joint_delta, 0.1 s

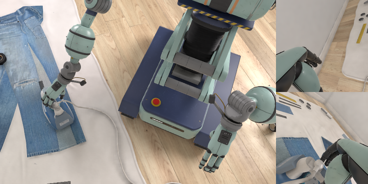R joints 9 47 -43 55 -19 -18 88, 440 -551 145, 8 -16 -98, 94 -33 13, 54, tips 15 12 124, 21 81 125, 4 81 125, -13 82 122. L joints 31 33 -42 120 19 -91 50, 510 152 474, 0 0 -100, -100 0 0, 96, tips 15 12 123, 21 -106 124, 4 -106 125, -13 -107 122. Torso joints 15. Camera 886 -38 1347, -49 -12 -87, -38 92 9

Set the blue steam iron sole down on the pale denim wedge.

R463583471655547416519501t500500500i500500500m500500500r500500500 L500500500501500499500500
